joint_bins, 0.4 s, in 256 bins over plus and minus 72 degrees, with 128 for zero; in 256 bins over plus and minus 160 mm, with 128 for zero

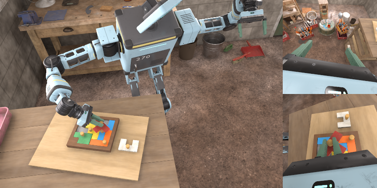R joints 105 86 -83 97 -47 64 -73, 476 -412 107, 25 69 -68, 94 -33 1, 18. L joints 7 78 77 115 -79 93 -6, 386 496 370, 75 -23 -62, -39 -91 -13, 110. Torso joints 394. Base. Camera 1222 -361 1078, -66 16 -74, 31 95 -6

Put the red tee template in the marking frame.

127 124 130 119 132 154 103 0 128 128 128 128 128 128 128 255 128 128 128 128
